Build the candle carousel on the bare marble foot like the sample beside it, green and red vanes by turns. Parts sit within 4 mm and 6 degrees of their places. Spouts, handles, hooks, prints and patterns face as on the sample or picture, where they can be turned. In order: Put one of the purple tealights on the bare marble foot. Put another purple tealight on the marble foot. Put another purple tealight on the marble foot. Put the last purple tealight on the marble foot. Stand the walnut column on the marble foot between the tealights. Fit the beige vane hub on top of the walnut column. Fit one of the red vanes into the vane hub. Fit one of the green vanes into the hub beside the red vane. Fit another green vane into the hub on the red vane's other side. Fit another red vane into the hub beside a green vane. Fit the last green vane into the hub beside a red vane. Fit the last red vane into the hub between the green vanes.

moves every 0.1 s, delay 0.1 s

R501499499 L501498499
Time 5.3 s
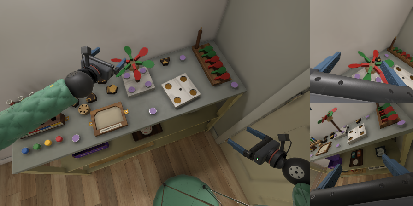C565 R575677295445550567584526549110e610644133 L444635370528538588592516464110e350587227

B499500494
B496500480
B491501462
B488501447
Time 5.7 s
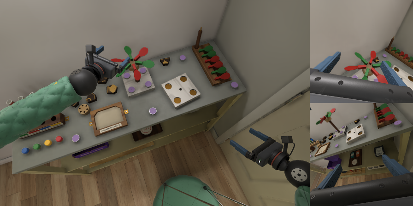C565 R579677293448550569585526545110e609645131 L451635372531538587590516460110e351587231

B486501439
B486501437
B487501443
B490501457
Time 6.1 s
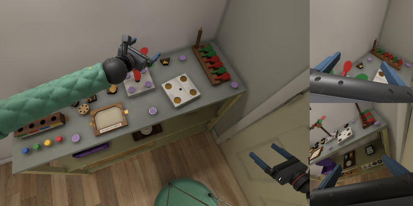C565 R597677278461550577592526530110e599644114 L485635379546538580582516446110e362587256

B494500474
hold
hold
hold
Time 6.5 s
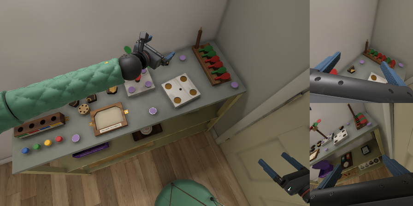C565 R602677273466550579594526524110e592645107 L496635380551538577579516441110e368587268

hold
hold
hold
hold
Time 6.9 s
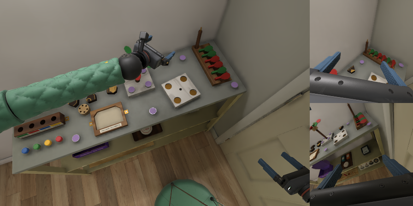C565 R603677273466550579594526524110e593644107 L497635380551538577579516440110e368587268

L501499499
hold
hold
L495502494499497500460
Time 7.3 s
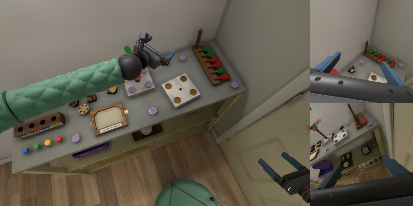C565 R602677273466550579594526524110e593645107 L496635380551538577579516440110e368587268

L486506487499494500460
L475512479498490500460
L466516473497486500460
L458519467496483500473
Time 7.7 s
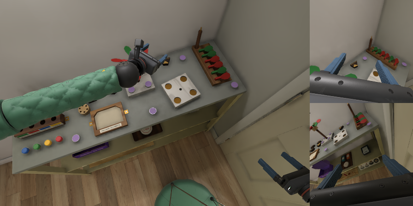C565 R602677273466550579594526524110e593644107 L489639374542540581585514449072e365589262

L456519465496483500500
L454519464496482499500
L454518464496483499500
L452518463496483499500
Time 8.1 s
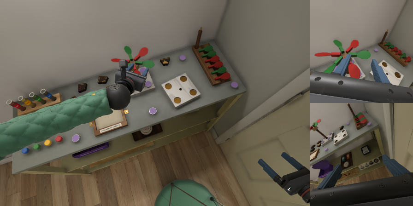C565 R602677273466550579594526524110e593645107 L470648359522545587595511471055e359591247

L452517463496483499500
L453517463496484499500
L452517463497484499500
L454517464497485498500
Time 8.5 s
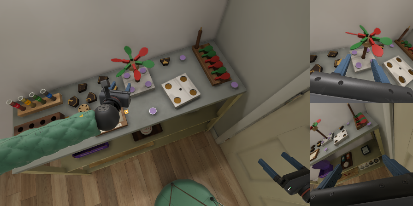C565 R602677273466550579594526524110e593645107 L450655344502550587599508493055e352586231

L456518465497486498500
L456520466497487498500
L457521467498487499500
L458522468498488499500
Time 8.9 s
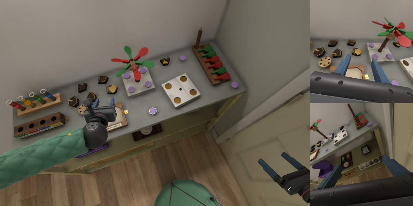C565 R602677273466550579594526524110e593645107 L431664329487553584599504513055e348579219

L460524469498489499500
L462524471498490498500
L462524471498491498500
L464524472498492498500
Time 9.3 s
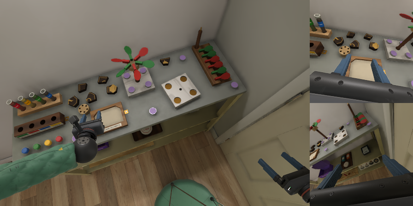C565 R602677273466550579594526524110e593645107 L414674316476556579596502528055e346574211

L465525473499492499500
L466526474499492499500
L467526475499492499500
L470524477499493499500
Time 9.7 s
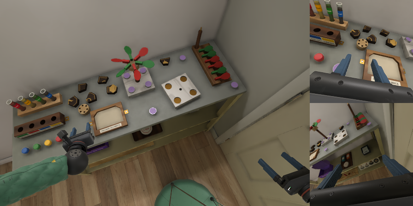C565 R602677273466550579594526524110e593645108 L400685305468558575592501538055e345570206

L471524478499494499500
L476519482499496499500
L484513487499497500500
L492507493
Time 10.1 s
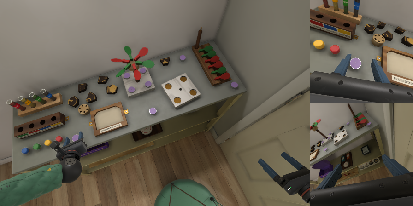C565 R602677273466550579594526524110e593645108 L388695297464559572589500545055e345569204

L499501497500499500500
hold
L501498499
hold
hold
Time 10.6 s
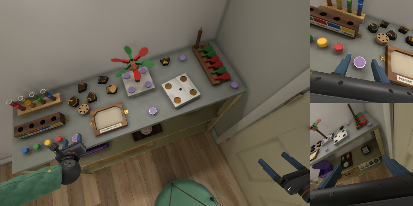C565 R602677273466550579594526524110e593645108 L387696296463559571589500546055e345569204

hold
L502497499
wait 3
L498505504
L496512508
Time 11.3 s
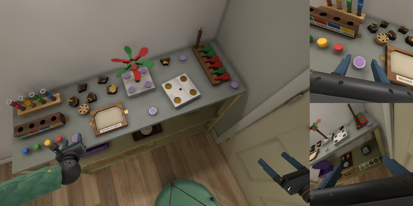C565 R602677273466550579594526524110e593645108 L387696296463559571589500546055e345569204

L497517507e502512508
L498516503
L500510502
hold
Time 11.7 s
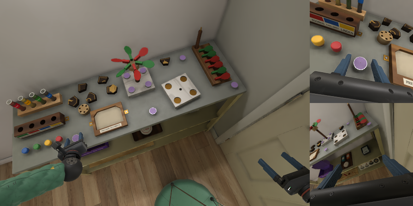C565 R602677273466550579594526524110e593645108 L385702299463559572589500546055e346574207

hold
hold
hold
L500498499500500500479
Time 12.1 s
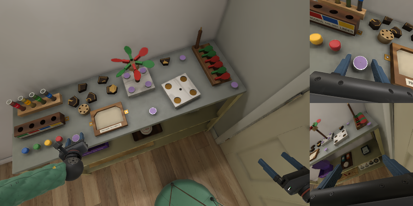C565 R603677273466550579594526524110e593645108 L386704299463559572589500546055e346575207

hold
hold
hold
hold
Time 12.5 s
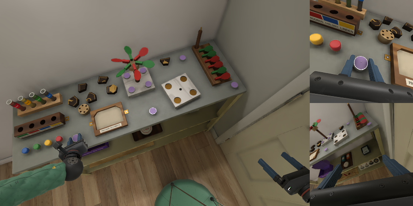C565 R602677273466550579594526524110e593645108 L386704299463559571589500546035e346574207

hold
L502494499
L503490500
L506487503500501500500
L511486506
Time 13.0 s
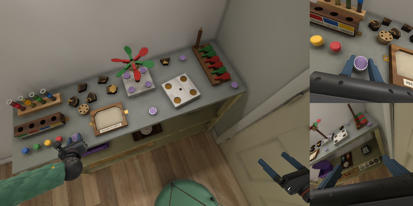C565 R602677273466550579594526524110e593645108 L386701299463559571589500546035e346573207

L521481512500503500500
L530477519501504500500
L541476525501506500500
L548479527501507501500
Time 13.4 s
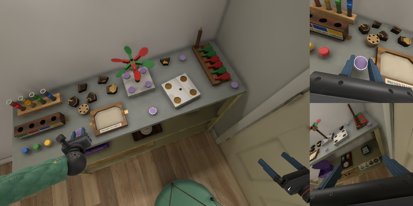C565 R602677273466550579594526524110e593645108 L395694306466559573591500542035e346573208

L553482530501509501500
L555486530501510500500
L557489530501511500500e510524526
L556491530501511500500
